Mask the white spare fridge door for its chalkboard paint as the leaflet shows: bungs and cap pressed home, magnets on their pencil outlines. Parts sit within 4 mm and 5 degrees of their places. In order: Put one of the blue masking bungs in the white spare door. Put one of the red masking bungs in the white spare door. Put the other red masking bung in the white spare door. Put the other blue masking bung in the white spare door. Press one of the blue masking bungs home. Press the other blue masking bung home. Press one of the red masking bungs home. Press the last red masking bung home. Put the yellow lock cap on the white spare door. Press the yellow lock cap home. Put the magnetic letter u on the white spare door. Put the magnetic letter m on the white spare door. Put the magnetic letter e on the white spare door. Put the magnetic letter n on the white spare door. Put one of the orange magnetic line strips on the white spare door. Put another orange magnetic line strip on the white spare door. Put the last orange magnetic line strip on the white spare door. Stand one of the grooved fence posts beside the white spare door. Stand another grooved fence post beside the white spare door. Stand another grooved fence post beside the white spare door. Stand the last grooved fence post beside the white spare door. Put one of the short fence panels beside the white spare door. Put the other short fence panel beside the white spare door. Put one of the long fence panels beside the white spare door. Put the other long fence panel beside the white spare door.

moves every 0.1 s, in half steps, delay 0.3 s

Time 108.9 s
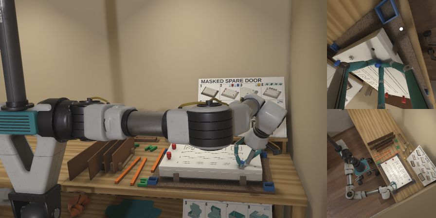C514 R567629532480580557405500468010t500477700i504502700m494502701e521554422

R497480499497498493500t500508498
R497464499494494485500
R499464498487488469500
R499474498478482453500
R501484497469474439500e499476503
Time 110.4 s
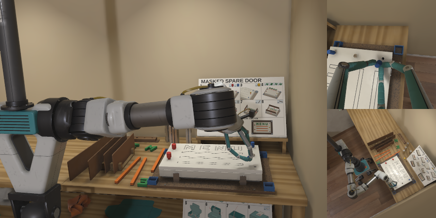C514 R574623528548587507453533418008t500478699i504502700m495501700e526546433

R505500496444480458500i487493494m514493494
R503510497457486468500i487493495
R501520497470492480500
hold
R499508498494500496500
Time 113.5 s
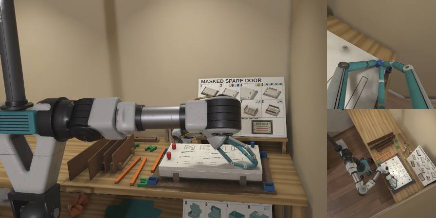C514 R578628527577561483478500402007t500479698i505501700m498501700e534557452

Rt500499500m498503500
Rt500502500m497503501
Rm496504501
R497498499m495503502
Rt500501500m495503502
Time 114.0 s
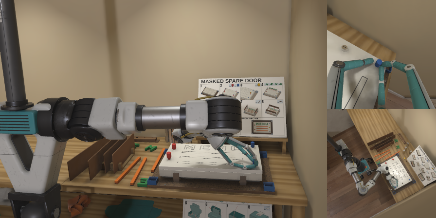C514 R578629526577561483478500402016t500469698i507503700m496503699e534557452

Rm494502502
Rm494501502
Rm494500502
Rm494499502
Rm495498501
R497498497
R497494497m495498500
R489478500503502501500m495498500
R483460505507506506500m496499500
R489454505519514516500m501501500
R499458503533524528500t500498501m504502500e491482467
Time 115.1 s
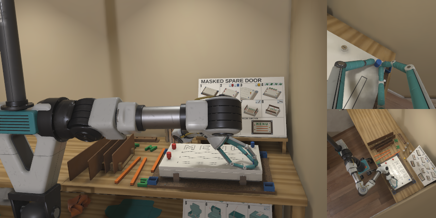C514 R578628526577561483478500402015t500472698i506503700m493502700e534557452

R511464500542534539500e488478460
R513466501545540546500t500498501
R518468501544546549500t500499500m501500500
R518468501542548550500t500499500
R518470501538552551500
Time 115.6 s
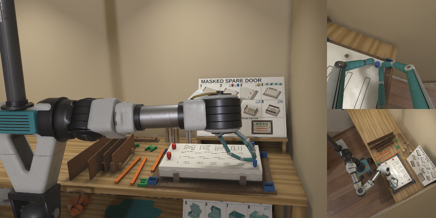C514 R577621527559580486459515410017t500470699i506503699m493503700e532553446

R518472501533552554500
R518474501526552552500
R515478500520548548500
R511492500515538537500
R506508498510524524500
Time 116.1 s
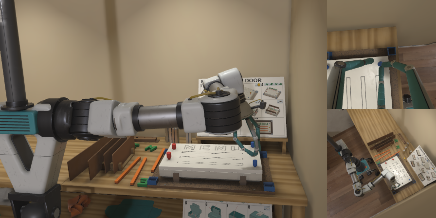C514 R579617528524597494426514435017t500469699i506503699m494503700e531552444

R501510497505512513500
hold
R497500499
hold
hold
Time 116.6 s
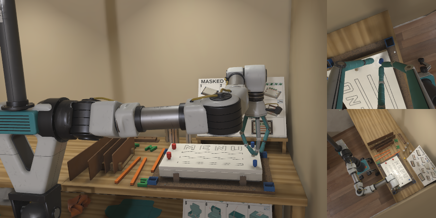C514 R580617529500600501411500454017t500469699i506503699m494503700e533554448

Rt500507501
Rt500504502
Rt500504502
Rt500507501
Rt500508500
Rt500509499
Rt500510499
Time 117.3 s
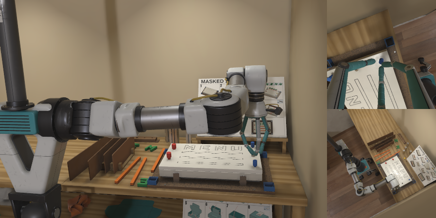C514 R580618529500600501411500454014t500474701i506503699m494503700e533554448

Rt500509499
Rt500508499
Rt500505499
hold
hold
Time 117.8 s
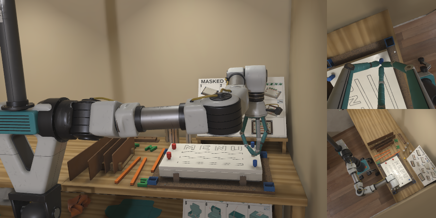C514 R580618529500600501411500454004t500489700i506503699m494503700e533554448

R497514499498500501500
R497530499
R497536499
R499530498
R497524497
R497522497
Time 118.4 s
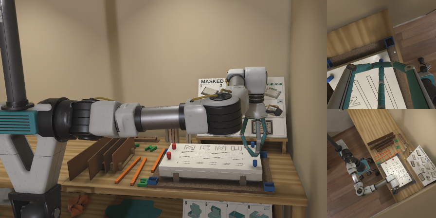C514 R580620529500600500411500454001t500493700i506503700m494503700e533555449

R498532496
R502542495i498498500
R502542495
Ri499499500
hold
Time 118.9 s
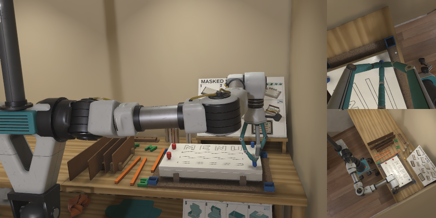C514 R579624529500600501411501454001t500494699i506504699m494504699e533554449

R499534498496500502500m500500501
hold
hold
R499512498
R499494498
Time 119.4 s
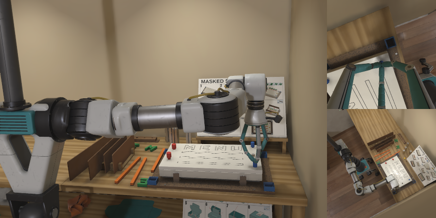C514 R580625528501600501411501454001t500493699i507504699m495504697e533555449

R501480502
R500470506
R500468522
R501476540
R508484568
R516488591
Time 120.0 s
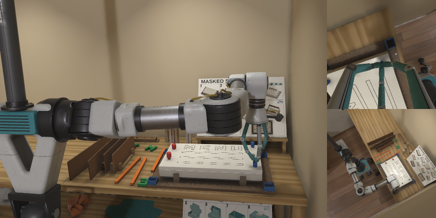C514 R581622529500600500411500454001t500493699i506503700m494504699e533555451

R521490608
R521490615e505542645
R523490618e496528653
R523488618
R522488612
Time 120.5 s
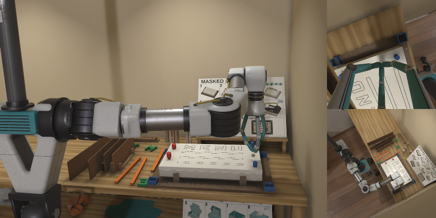C514 R584620547499600500411499454001t500493699i506503700m494504699e536564473

R518488603
R514490581
R509492559
R505494533
hold
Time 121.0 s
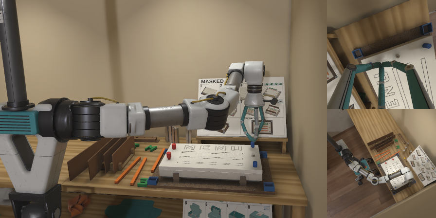C514 R590618572499600499411499454001t500493699i506503700m494504699e531565505

hold
hold
hold
R491516495
R489530494502500499500
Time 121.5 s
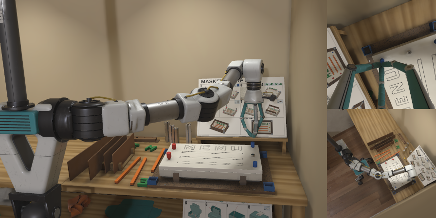C514 R592617578500600499411499454001t500493699i506503700m494504699e528563513

R491538493
R493532494
R494526496
R495522498
R497532497
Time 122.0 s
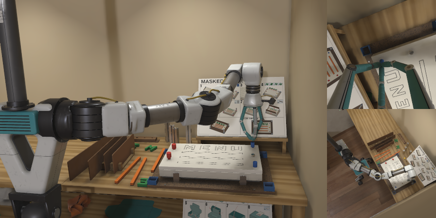C514 R591622578500600500411500454001t500493699i506503700m494504699e529566509

R500542496
R498536496
hold
hold
R499514498
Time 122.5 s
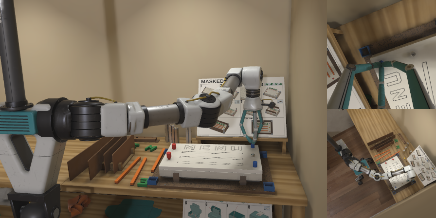C514 R591625577501600501411501454001t500493699i507503699m495503698e529568509

R499494498
R495480498
R488470498
R467470498
R444478501
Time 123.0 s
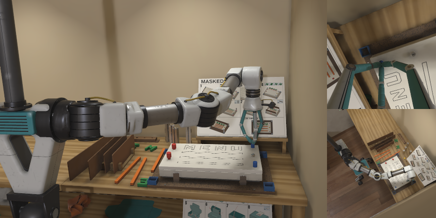C514 R591625577501600501411501454001t500493699i507504700m495503698e529567510

R415488504e516512448
R393490507
R376490510
R370492510
R368492511
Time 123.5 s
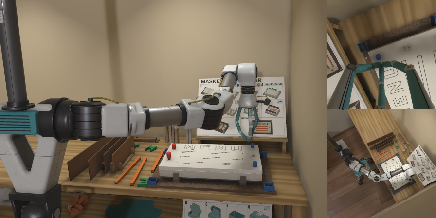C514 R584621578501600500411501454001t500493699i506503700m494504699e531568503

R366492512
R366492512
R366492512e500502500
R367494513
R369492513
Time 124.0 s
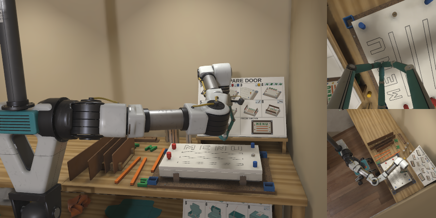C514 R554620581501600500411501454001t500493699i506503700m494504699e533571493

R369492513
R370492510
R375492510e492506529
R385494510e494494526
R406494508e495488524
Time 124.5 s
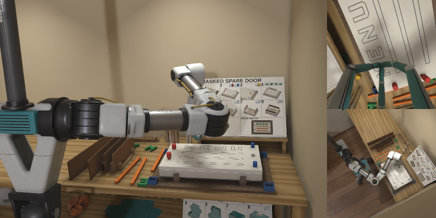C514 R526619584501600500411501454001t500493699i506503700m494504699e533572496

R431496505
R460496501
R480496499
R493498499
hold
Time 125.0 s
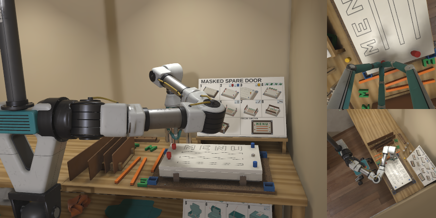C514 R506618586501600500411501454001t500493699i506503700m494504699e531571502

hold
hold
R501514497
R503528497
R503534497
R499530498
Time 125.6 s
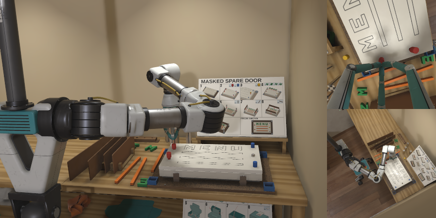C514 R504618586500600500411500454001t500493699i506503700m494504699e531571502

R497524499
R497522499
R497532499
R497542499
R497536497
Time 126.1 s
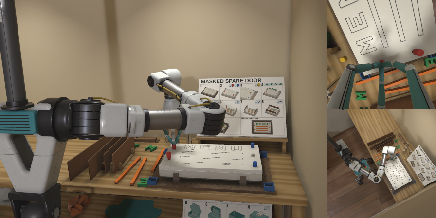C514 R504623586500600500411500454001t500493699i506503699m494504699e531573501

hold
hold
R497516499
R497496499
R497482497
